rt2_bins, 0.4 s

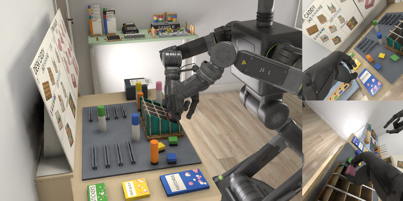R 409 79 99, 17 -1 -99, 0 100 0, 27, tips 16 26 124, 24 68 125, 7 68 125, -10 43 56, -22 41 51. L 451 341 239, 0 0 -100, -97 25 0, 14, tips 15 -32 125, 24 -61 126, 7 -62 125, -10 -41 66, -21 -39 60. Base. Camera 693 1106 676, -17 -88 -44, -98 19 -2

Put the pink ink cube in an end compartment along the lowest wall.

0 128 128 120 128 128 128 222 128 124 130 129 130 129 128 131 129 128 128 128 128 128 128 128 128 128 128 128 128 217 128 128 128 128 128 128 128 128 128 128 128 128 128 128 128 128 128 128
